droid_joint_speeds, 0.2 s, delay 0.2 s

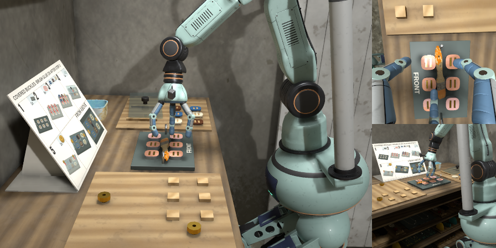R joints 1 4 119 25 47 14, 375 71 92, 2 30 -95, 85 -50 -14, 94, tips 0 -59 147, 45 26 147, -46 27 147. Torso joints 150. Base. Camera 361 1170 539, -3 -93 -36, -100 2 3

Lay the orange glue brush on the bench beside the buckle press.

[-0.15, 0.25, -0.39, -0.48, 0.47, 1.10, 0.56, 0.000, 0.021, 0.000, -0.034, -0.017, 0.000, 0.030, -0.017, 0.000, 0.000, 0.000, 0.000, 0.00]
